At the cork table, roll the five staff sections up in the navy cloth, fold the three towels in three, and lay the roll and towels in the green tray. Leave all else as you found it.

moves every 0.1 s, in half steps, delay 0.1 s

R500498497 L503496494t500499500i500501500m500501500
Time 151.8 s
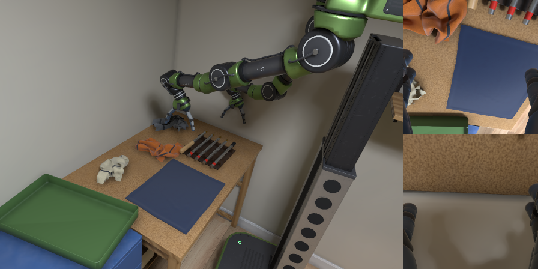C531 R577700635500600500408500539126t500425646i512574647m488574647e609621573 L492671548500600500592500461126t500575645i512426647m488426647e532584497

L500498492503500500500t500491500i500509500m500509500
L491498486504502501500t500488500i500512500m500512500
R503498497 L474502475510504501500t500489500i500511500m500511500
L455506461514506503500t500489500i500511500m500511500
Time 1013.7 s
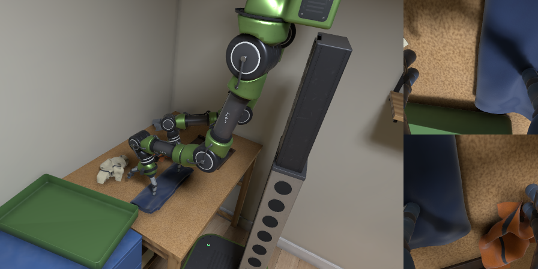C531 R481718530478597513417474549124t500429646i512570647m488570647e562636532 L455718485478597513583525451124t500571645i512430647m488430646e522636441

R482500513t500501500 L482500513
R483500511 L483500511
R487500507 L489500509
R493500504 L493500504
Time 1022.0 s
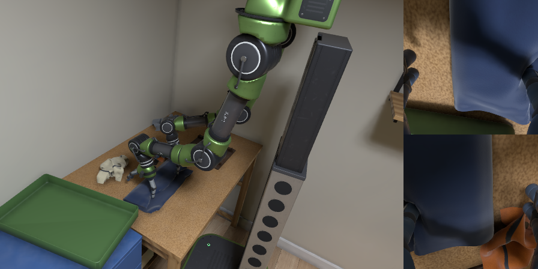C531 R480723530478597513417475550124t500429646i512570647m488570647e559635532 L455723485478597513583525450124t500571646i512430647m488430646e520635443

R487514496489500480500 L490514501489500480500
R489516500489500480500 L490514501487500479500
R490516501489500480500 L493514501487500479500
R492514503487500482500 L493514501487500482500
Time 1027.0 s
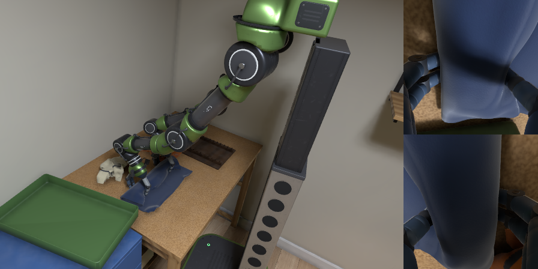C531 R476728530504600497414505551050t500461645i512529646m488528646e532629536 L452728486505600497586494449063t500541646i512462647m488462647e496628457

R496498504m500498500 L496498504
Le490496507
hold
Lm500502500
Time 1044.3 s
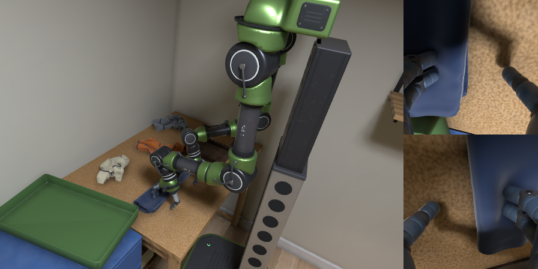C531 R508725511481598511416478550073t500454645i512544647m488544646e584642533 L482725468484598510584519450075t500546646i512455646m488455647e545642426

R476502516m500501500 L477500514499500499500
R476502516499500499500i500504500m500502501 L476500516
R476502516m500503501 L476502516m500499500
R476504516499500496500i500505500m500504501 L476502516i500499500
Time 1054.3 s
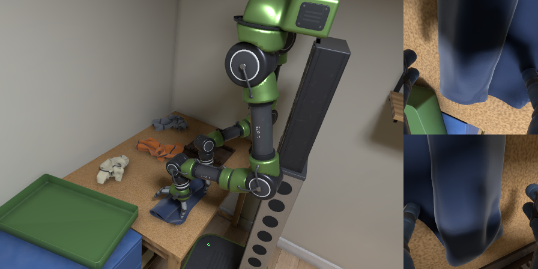C531 R518722500467592520421461548124t500429646i512570647m488570647e594641541 L491722459467592520579539452123t500570646i512431647m488430646e566636414

R537510483 L534506480
R530510487 L527506484
R521510493
hold
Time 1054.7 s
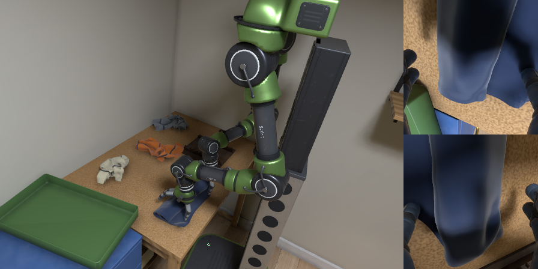C531 R522722498467592520421461548124t500429646i512570647m488570647e595641542 L495722457467592520579539452123t500570645i512431647m488430646e569635412

L510506493
Lt500509497
hold
hold
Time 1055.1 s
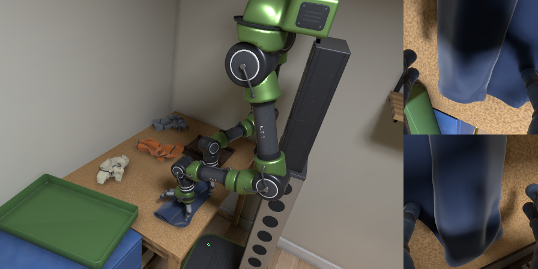C531 R522722498467592519421462548124t500429646i512570647m488570647e595641543 L495722456467592520579539453123t500571646i512431647m488430646e569635412

hold
R510504501 L507502496t500509496
R508500500501500501500 L506496497500500500500
R506488503 L501486499
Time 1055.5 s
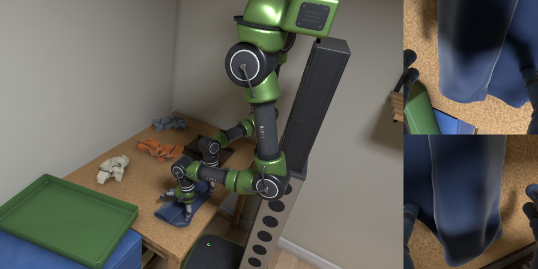C531 R522722498467592520421462548126t500425644i512570647m488570647e595641543 L495722456467592520579539453125t500573645i512431647m488430646e569635412

R501474504500500500500t500493496 L497474503499500499500
R499458510497500497500t500503501 L492460511497500497500t500499500
R497450514496500493500t500511505 L486454520496500493500t500494503
R497456520496500493500t500512506 L482460530496500493500t500493503
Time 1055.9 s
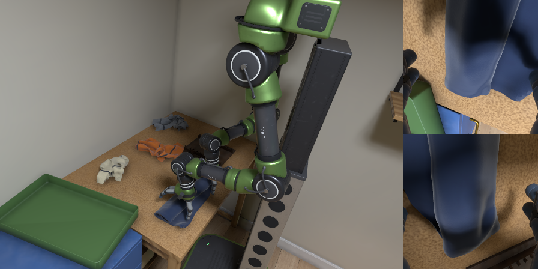C531 R523717499468593519420463548126t500417640i512570647m488570647e596641543 L495717457468593519580537452126t500578643i512431647m488430646e569635412

R494466525496500493500t500509504 L478472534494500492500
R483478534497500494500 L470484538496500493500t500497501
R472486540497500494500 L466494540497500494500
R465494538499500496500 L466500537497500494500
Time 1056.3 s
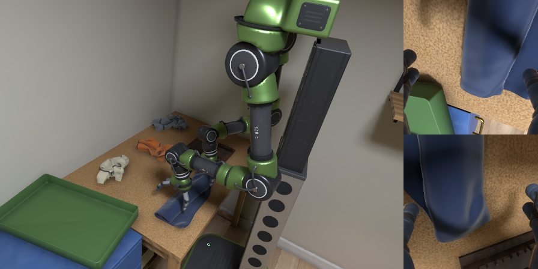C531 R521711503472595516419468549125t500428645i512570647m488570647e598640542 L490712463472595516581532451124t500572645i512431646m488430646e563637414

R468500533499500496500 L470504533
R476514521 L480512523
R487526513 L487522513
R496530507 L494524506
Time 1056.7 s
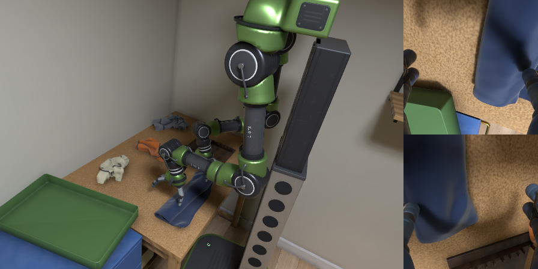C531 R516712509474596515418470549125t500428645i512570647m488570647e596641538 L486714468474596515582530451124t500571645i512431646m488430646e555640418

R500524503 L497520503
R500514500
Rt500501500
hold
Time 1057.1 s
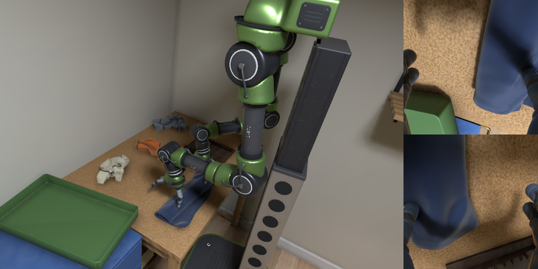C531 R515716509475596515418471549125t500428645i512570647m488570647e595641538 L485717468474595515582530451124t500572645i512431646m488430646e553640420

Rt500502501
hold
hold
Rt500503501
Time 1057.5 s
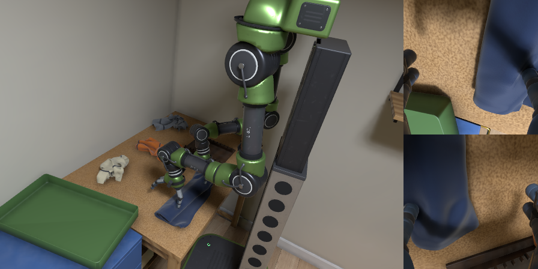C531 R515716509475596514418471549125t500428645i512570647m488570647e595641538 L485717468474596515582530451124t500572645i512431646m488430646e553640420

Lt500499500
R501506501 L501502499
R501508501 L501504499
R501510501 L501506499t500499501
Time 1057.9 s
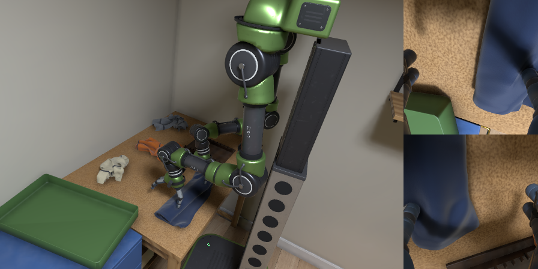C531 R515716509475596514418471549124t500429645i512570647m488570647e594641538 L485717468474596515582530451123t500571645i512431646m488430646e553640420

hold
hold
hold
L499504501
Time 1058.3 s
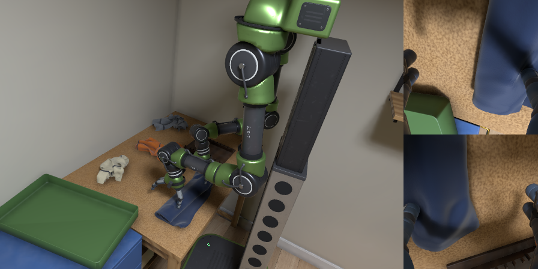C531 R515716509476596514418472549124t500429645i512570647m488570647e594641537 L485717468475596515582529451123t500571646i512431646m488430646e553640420

L499508501t500501500
hold
hold
Rt500503502
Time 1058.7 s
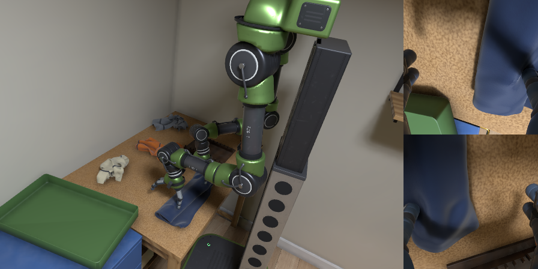C531 R515716509476596514418472549124t500429645i512570647m488570647e594641537 L485718468475596514582529451124t500571646i512431646m488430646e553640420

Lt500499500
hold
Rt500503501
R499508501
R497508503
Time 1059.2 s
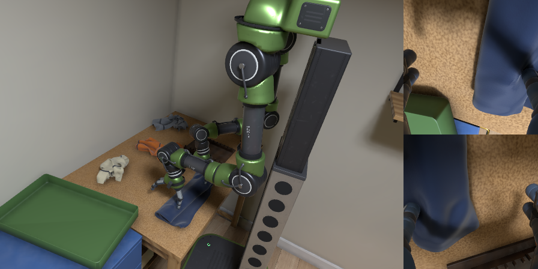C531 R515716509476596514418472549124t500429646i512570647m488570647e594641537 L485718468475596514582529451123t500571646i512431646m488430646e553641420

R496508504 L497502503
R490508507 L492502506
R487508510 L489504509
R482508513 L484504510
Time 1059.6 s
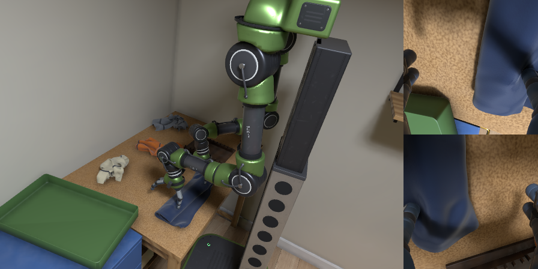C531 R514716510476596514417472549124t500429646i512570647m488570647e593641537 L485718469475596514582529451124t500571645i512431646m488430646e552641421

R477508514 L480504511t500499500
R476506516 L479504513
R476506516 L477504514t500496501
R476506516t500502500 L477502514t500493502
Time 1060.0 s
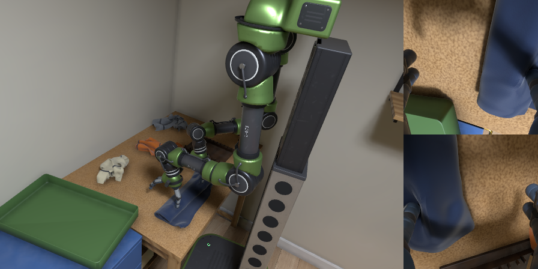C531 R511716511476596514418472549123t500430646i512570647m488570647e591642536 L482718470476596514582528451126t500576643i512431646m488430646e550641422

R476504516 L477502514t500491503
R475502514 L477504514t500490504
R476502516 L477504514t500490504
R476504516t500501501 L477504514t500489505
